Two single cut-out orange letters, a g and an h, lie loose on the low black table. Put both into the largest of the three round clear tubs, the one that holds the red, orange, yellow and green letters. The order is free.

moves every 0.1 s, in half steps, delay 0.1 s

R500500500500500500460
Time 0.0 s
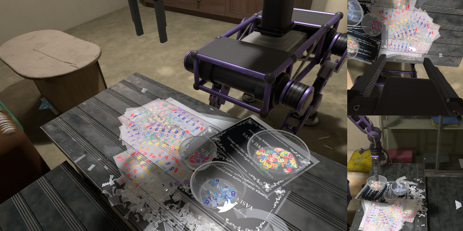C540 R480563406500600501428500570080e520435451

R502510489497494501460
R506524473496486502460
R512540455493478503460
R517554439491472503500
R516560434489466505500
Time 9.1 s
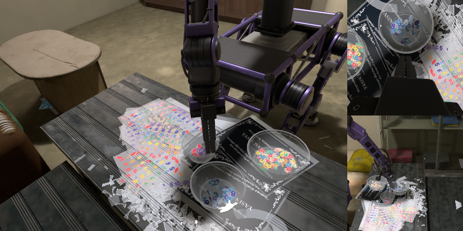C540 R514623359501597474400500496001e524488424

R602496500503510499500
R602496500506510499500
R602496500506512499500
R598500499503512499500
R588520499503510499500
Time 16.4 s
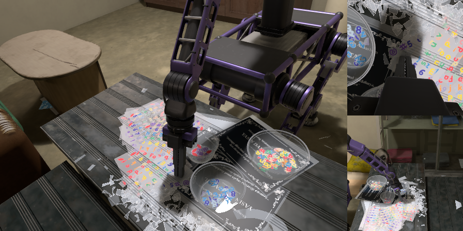C540 R489641356488596475410500543001e531521427

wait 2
R503486502
R507464505
R506436509
R509428518
R508434517
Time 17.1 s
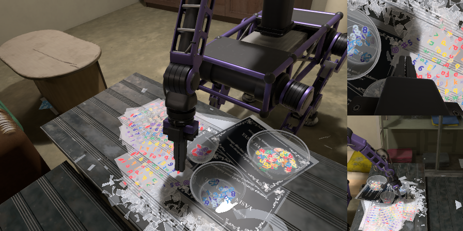C540 R490634357488596475410500543001e528508424

R505452513
R503474507
hold
hold
hold
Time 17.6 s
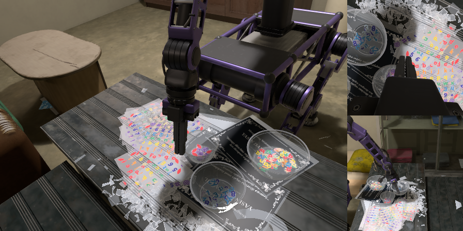C540 R491623360488596476410500543001e525492423

R526500501
R555498501503500499500
R578496500
R592496500504500498500
R601496501
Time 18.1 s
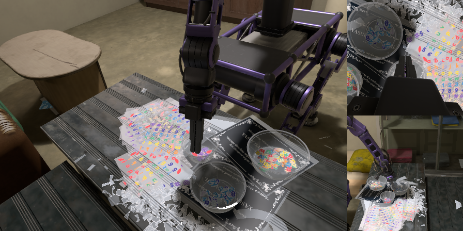C540 R504623360488597477410499543001e531488418

R603496502504498498500
R601496504504498498500
R603494502504500498500
R603496502
R600502503504500498500
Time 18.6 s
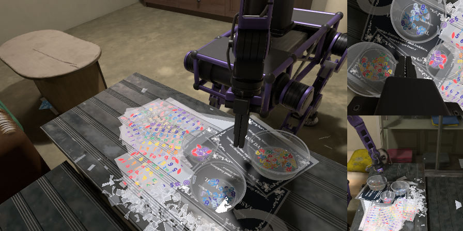C540 R531621361490597480409500542001e549479409

R587520504
R572538501
R546556500501500498500
R522564500
R509558501
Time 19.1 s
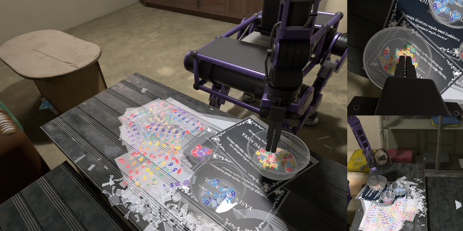C540 R549630361491598482409500542001e565484404

R503544499
R500524500
R499508502
hold
hold
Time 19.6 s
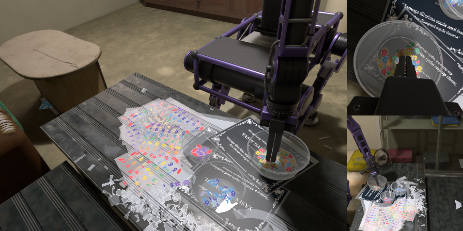C540 R550638362491598481409500542001e565494404

hold
R500500500500500500529
hold
hold
hold
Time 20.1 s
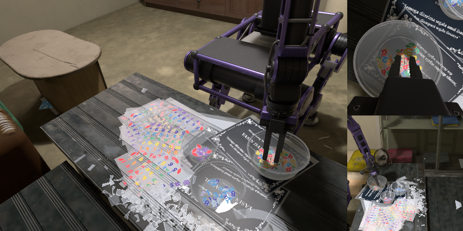C540 R550638362491598481409500542024e565494404

hold
hold
R500488500
R500460500
R502434501
R505416503
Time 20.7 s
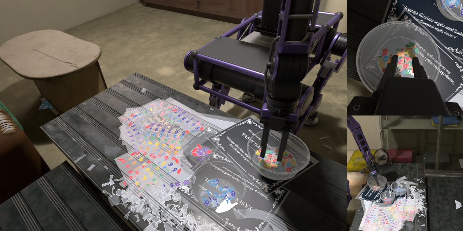C540 R550635362491598481409500542030e565490404

R510410510
R518408517
R521420522
R520438521
R514460515
